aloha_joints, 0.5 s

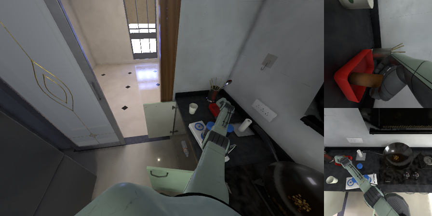R joints -14 56 33 11 -28 -70, 961 211 97, 68 -30 -67, 47 88 8, 50, tips 20 21 149, 31 90 150, 8 91 150, -13 50 71. Torso joints 590. Base. Camera 84 62 765, 48 54 -69, 75 -66 0
[-0.237, 0.977, 0.570, 0.192, -0.491, -1.228, 0.44, 0.020, 0.021, 0.149, 0.031, 0.090, 0.150, 0.008, 0.091, 0.150, -0.013, 0.050, 0.071, 0.590, 0.000, 0.000, 0.000]

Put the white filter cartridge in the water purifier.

[-0.236, 0.963, 0.750, 0.131, -0.657, -1.148, 0.45, 0.020, 0.020, 0.149, 0.031, 0.092, 0.150, 0.008, 0.093, 0.150, -0.013, 0.048, 0.079, 0.590, 0.000, 0.000, 0.000]
